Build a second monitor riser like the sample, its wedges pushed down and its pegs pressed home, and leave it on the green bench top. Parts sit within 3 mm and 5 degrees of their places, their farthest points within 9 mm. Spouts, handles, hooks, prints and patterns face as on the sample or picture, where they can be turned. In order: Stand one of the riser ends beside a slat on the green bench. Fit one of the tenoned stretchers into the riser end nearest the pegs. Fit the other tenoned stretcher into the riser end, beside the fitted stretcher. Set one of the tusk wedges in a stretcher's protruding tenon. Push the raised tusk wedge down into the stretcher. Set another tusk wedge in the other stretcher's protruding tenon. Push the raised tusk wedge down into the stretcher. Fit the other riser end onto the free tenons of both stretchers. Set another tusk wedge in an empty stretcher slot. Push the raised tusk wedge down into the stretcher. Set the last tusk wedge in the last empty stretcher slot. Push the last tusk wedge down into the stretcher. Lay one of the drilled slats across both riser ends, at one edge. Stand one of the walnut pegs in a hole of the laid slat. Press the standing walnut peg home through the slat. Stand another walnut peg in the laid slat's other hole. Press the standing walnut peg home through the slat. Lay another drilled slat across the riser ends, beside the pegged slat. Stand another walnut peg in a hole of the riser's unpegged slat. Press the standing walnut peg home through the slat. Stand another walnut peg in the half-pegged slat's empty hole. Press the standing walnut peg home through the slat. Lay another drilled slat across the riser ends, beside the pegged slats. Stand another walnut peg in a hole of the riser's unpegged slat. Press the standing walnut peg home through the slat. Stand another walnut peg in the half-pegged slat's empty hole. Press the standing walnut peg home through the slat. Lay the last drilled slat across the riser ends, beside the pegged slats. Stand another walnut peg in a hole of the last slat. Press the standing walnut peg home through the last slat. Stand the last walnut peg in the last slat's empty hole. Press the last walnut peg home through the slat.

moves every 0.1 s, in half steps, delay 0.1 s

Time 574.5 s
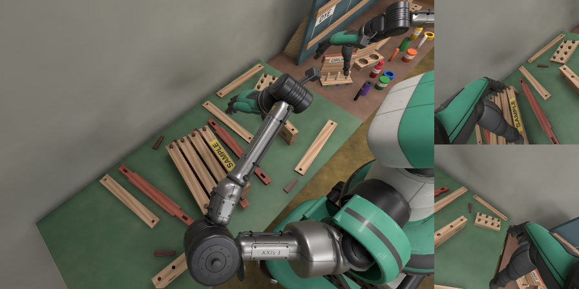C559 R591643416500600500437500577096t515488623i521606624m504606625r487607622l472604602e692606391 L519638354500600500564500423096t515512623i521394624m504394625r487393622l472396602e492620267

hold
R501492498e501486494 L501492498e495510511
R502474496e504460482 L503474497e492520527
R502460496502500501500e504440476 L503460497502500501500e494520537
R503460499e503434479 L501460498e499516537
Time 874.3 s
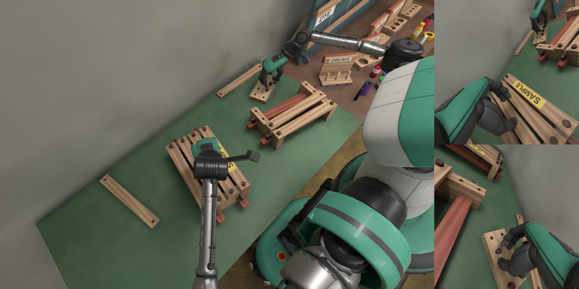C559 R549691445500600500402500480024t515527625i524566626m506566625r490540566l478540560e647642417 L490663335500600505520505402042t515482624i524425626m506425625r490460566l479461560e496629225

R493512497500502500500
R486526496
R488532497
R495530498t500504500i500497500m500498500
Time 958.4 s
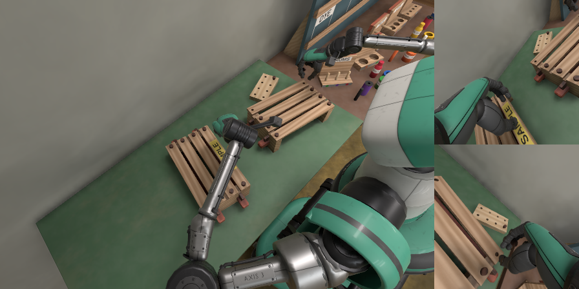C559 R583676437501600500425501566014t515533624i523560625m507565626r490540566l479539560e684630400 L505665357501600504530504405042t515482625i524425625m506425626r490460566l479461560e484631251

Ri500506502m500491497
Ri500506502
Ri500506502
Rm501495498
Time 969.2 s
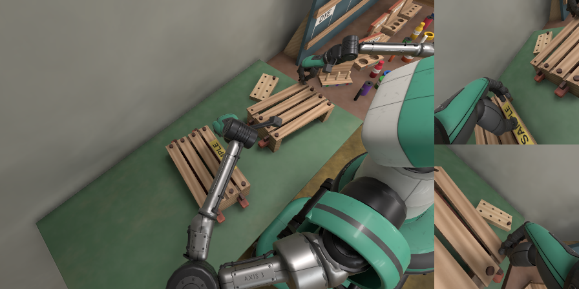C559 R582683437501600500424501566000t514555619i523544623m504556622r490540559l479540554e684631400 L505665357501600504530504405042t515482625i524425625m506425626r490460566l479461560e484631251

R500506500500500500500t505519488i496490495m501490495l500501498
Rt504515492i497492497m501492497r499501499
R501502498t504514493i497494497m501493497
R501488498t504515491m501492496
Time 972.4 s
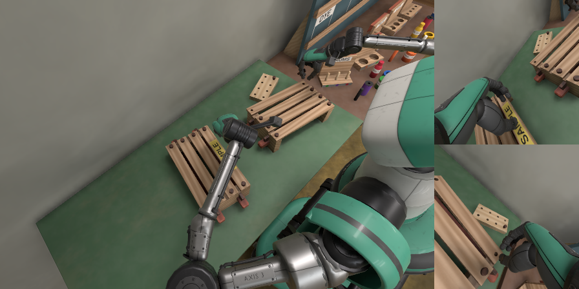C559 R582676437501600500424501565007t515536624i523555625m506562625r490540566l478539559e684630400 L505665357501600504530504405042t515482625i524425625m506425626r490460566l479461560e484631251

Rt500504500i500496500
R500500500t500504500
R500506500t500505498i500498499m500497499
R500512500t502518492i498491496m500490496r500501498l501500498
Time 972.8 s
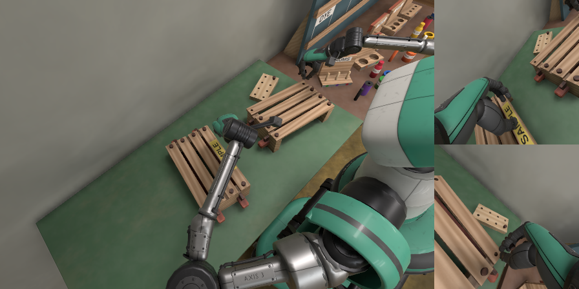C559 R582676437501600500424501565001t515540625i524551625m506561625r490540566l478539559e684630400 L505665357501600504530504405042t515482625i524425625m506425626r490460566l479461560e484631251

R501516498t504531484i496485493m499484493r500500497
R501518498r500500497l501501497
R500518500t504517492i497490496m499493498r500500497
R500518500t503507497i498495498m500498500r500500497l501500498
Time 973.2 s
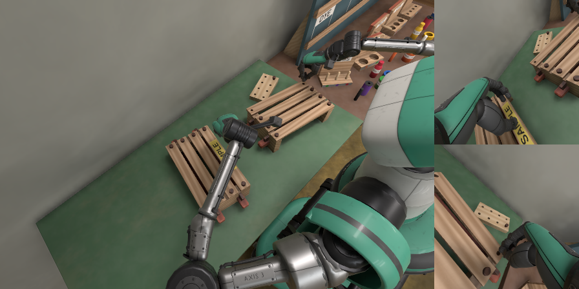C559 R582679437501600500424501566000t514549621i524549624m506555623r490540563l479539557e684630400 L505665357501600504530504405042t515482625i524425625m506425626r490460566l479461560e484631251

R500518500t504513494i497492497m500494498r500500497l500500498
R501518498t506527484i495484492m500487493r500500497l500500498
R500514500t507531480i495482490m500485491l500500498
Ri495482491r500501497l500501498
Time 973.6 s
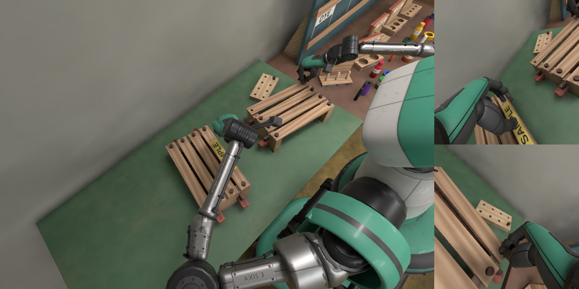C559 R582683437500600500424500565000t513549621i523549625m506555624r490540560l479540554e684630400 L505665357501600504530504405042t515482625i524425625m506425626r490460566l479461560e484631251

Rt507528482l500501498
Rt506523485i496486492m503490495
Rt506520486r500501499l500501499
R503506497m502496498l500501499 L498498499
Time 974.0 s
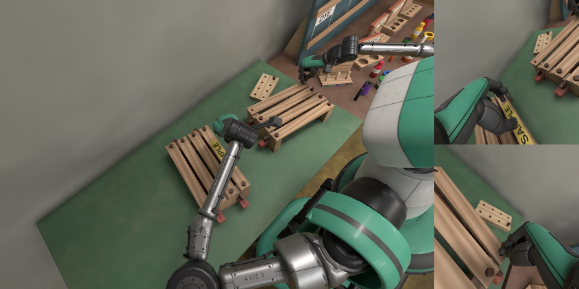C559 R582683437500600500424500566000t514558617i523545623m504546618r490541557l478541552e683630400 L505665357501600504530504405042t515482625i524425625m506425626r490460566l479461560e484631251

R501502498 L495498496500502500500
R501496498500500500500r499501499 L491498491
R500488500i495487493 L487498485500502500500
R490484502r500501499 L481496478
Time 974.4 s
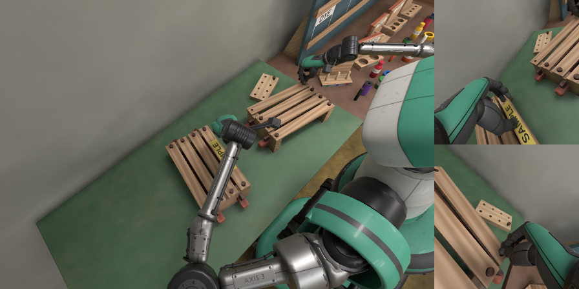C559 R582683437500600500424500566000t516558617i523545623m506544617r490542556l478542551e684630400 L504665356501600504529504404042t515482625i524425625m506425626r490460566l479461560e484631250

R479486502 L472494470502504501500
R466490502m499498500 L465494465502506501500
R453494503502500501500 L463494461500506500500
R441500504e449508536 L465494465500504500500
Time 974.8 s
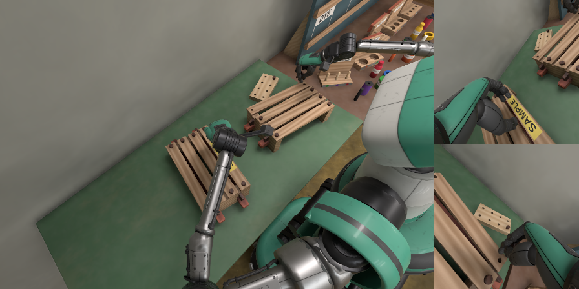C559 R578681438500600500424500566000t516558617i524545623m506545617r490543556l478542551e680631403 L498664350500600505526505404042t515482625i524425625m506425626r490460566l479461560e487631241

R431506502t505519487e436504539 L473496473500504500500
R425508497e433508538 L482498481
R425512491 L490500489
R425514486 L495498496
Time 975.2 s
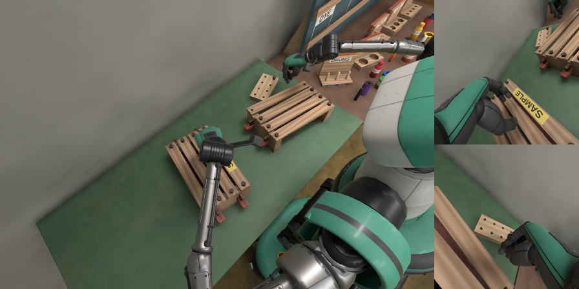C559 R564681438500600501424500566000t515559617i523545623m505544617r490543556l478542551e667633411 L492663344500600505523505403042t515482625i524425625m506425626r490460566l479461560e490630234

R428518481
R429518477
R431520473
R431522469
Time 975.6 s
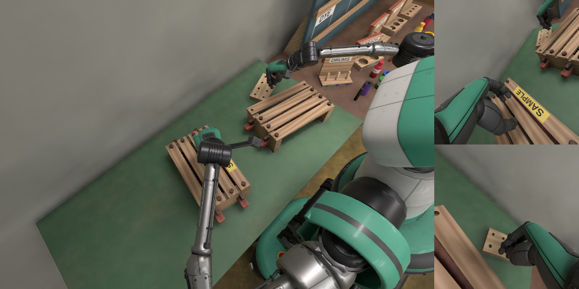C559 R547685434500600501424500566000t515559617i523545623m505544617r490543556l478542551e652636417 L492663343500600505523505403042t515482625i524425625m506425626r490460566l479461560e491630233

R432522465e433508507
R434522466
R436520467
R438524463
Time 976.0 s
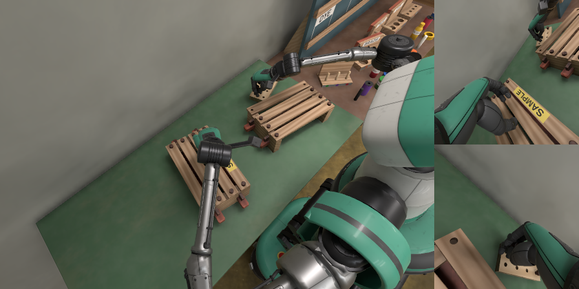C559 R532690428500600501424500566000t515559617i523545623m505544617r490543556l478542551e637639419 L492663343500600505523505403042t515482625i524425625m506425626r490460566l479461560e491630233

R435522464
R436524462
R438524461e434510486
R443522466e441506485
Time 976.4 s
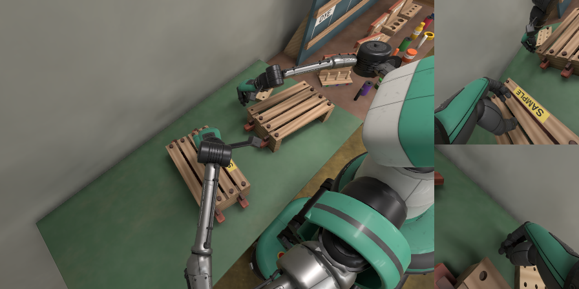C559 R518695420501600501424500566000t515559617i523545623m505544617r490543556l478542551e622643417 L492663343500600505523505403042t515482625i524425625m506425626r490460566l479461560e491630233

R451516472
R464514477
R475510482
R485506489
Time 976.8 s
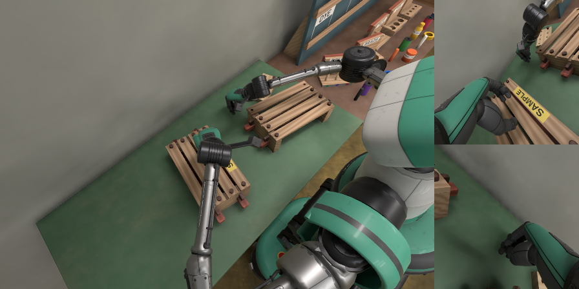C559 R507699413501600501425500566000t515559617i523545623m505544617r490543556l478542551e610645414 L492663343500600505523505403042t515482625i524425625m506425626r490460566l479461560e491630233

hold
hold
R500508500
R500516500t504513493i496491496m501501502
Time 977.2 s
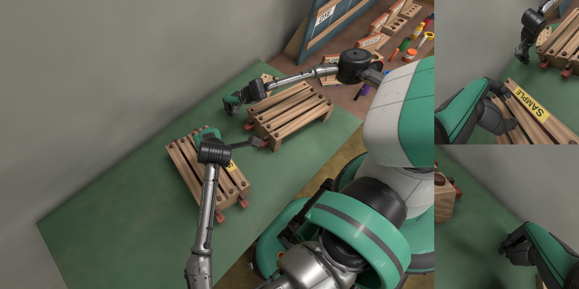C559 R505700412500600501425499566000t515559617i523545623m505544617r490543556l478542551e608645413 L492663343500600505523505403042t515482625i524425625m506425626r490460566l479461560e491630233

R501520498t503507496i497494497m501504503
R501520498t502504498i497494498m501505504
R500512500t500495502i497501500m501510505r500499502l500499501
Rt499476506i500514502m501521507r500498506l501499503
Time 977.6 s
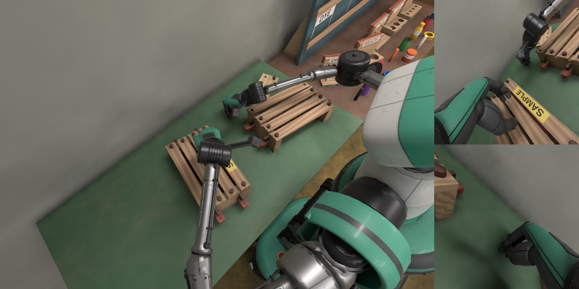C559 R505704412500600501425500566000t516559617i524547624m505545618r490543556l478542551e608647412 L492663343500600505523505403042t515482625i524425625m506425626r490460566l479461560e491630233

Rt499465506i500525501m501526507l501497506
Rt500465507i502525502m501527508l501498507
Rt500465509i501525503m501531510r500500502
Rt499464509i500525503m502534511r500500502
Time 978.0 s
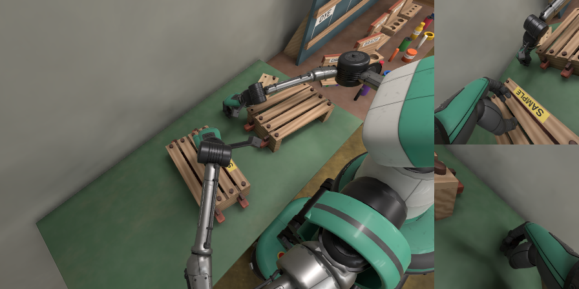C559 R505705412500600501425499566000t516557615i523551622m505547615r490541561l479539555e608647412 L492663343500600505523505403042t515482625i524425625m506425626r490460566l479461560e491630233

Ri498512499m502522502r500500502
Ri498508499m502514500r500500502l500500501
Ri498505499m502507500r500500502
Ri498501500m501499500
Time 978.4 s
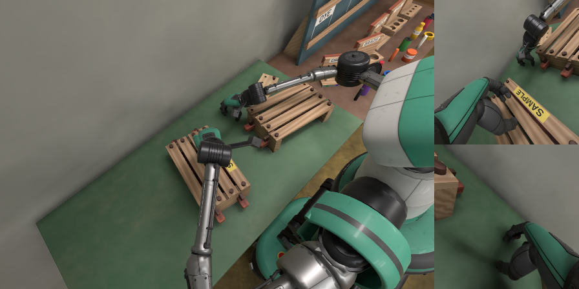C559 R505705412500600501425499566049t515520624i524580625m507588626r490541564l479539559e608647412 L492663343500600505523505403042t515482625i524425625m506425626r490460566l479461560e491630233

Ri499499500m501493500r500500502
Ri499498501m501490500
Ri499498500m501488499
Ri499499500m500488499
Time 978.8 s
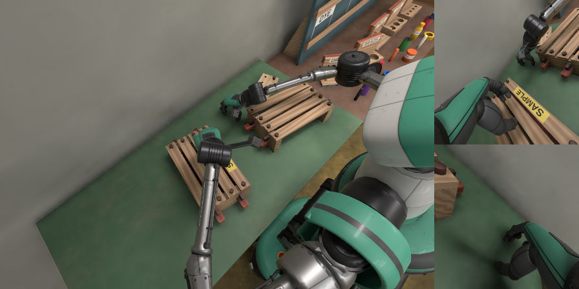C559 R505705412500600501425499566049t515519624i523579625m507588626r490541566l479539560e608647412 L492663343500600505523505403042t515482625i524425625m506425626r490460566l479461560e491630233

Ri499500500m500488499
Rm501489499
Ri500501501m501491499
Rm502493499
